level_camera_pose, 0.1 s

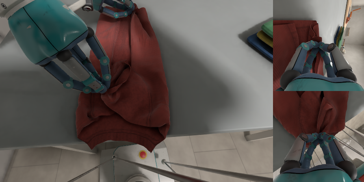R -64 182 117, 42 87 -25, 36 -41 -84, 0, tips 0 -8 123, 6 0 124, 0 5 124, -5 0 122. L -22 194 394, 86 49 15, 28 -69 67, 1, tips 0 7 124, 8 0 123, 0 -7 123, -8 0 124. Base. Head -8 60. Camera 236, 0 87 50, 100 0 0
R484546279542587475536459416000t500500500i500500500m500500500r500500500 L494548349586549515528431567001t500500500i500500500m500500500r500500500 B500500500 E500500

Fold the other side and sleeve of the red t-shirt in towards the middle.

R483546279542587474536458416000t500527478i463500462m500462461r533500468 L493549349587548514527431567000t500470476i463500466m500537466r539500463 E500499
